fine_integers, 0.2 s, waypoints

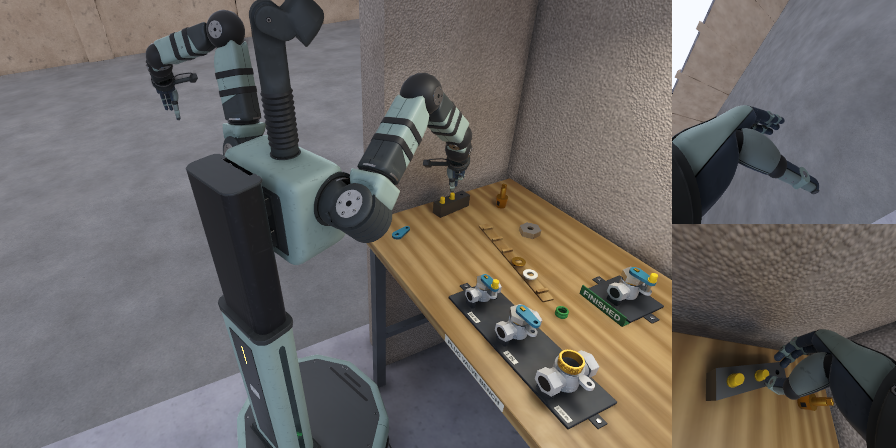R 597 -83 88, 2 -1 -100, 87 50 1, 22, tips 13 22 104, 20 57 105, 5 57 106, -8 34 56. L 75 630 318, 0 2 -100, -31 -95 -2, 81, tips 13 10 103, 18 -89 104, 3 -89 105, -11 -90 102. Base. Camera -436 -739 810, 52 63 -58, 74 -67 -7
59654,-8337,8826,15632,27021,-48,2242,1273,2201,10422,1956,5712,10497,525,5694,10553,-838,3365,5586,7451,63035,31843,-30780,4908,44,8060,1262,1029,10332,1775,-8899,10427,336,-8948,10526,-1056,-9014,10208,0,0,0

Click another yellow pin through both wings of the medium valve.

59435,-8510,7762,15605,26986,-254,2254,1287,2184,10424,1953,5618,10450,523,5663,10538,-838,3368,5615,7447,63029,31848,-30782,4908,49,8060,1260,1027,10332,1776,-8898,10428,336,-8947,10526,-1057,-9014,10208,3,-19,3
